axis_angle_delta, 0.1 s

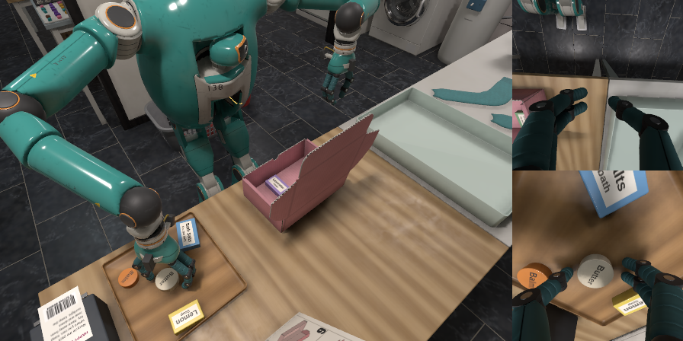R 518 -409 823, 12 -9 -99, 67 74 1, 70, tips 0 -44 146, 12 43 147, -12 42 147. L 352 277 935, 6 0 -100, 0 100 0, 29, tips 0 24 146, 12 -23 147, -12 -23 147. Base. Camera 850 -384 1480, -54 37 -75, 58 81 -2

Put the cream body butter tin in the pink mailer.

right position: 0.0 0.0 -0.2; gripper: 7.0; thumb: 0.0 0.0 0.0; index: 0.0 0.0 0.0; middle: 0.0 0.0 0.0
left position: 0.0 0.0 0.0; gripper: 2.9; thumb: 0.0 0.0 0.0; index: 0.0 0.0 0.0; middle: 0.0 0.0 0.0
base: 0.0 0.0 0.0
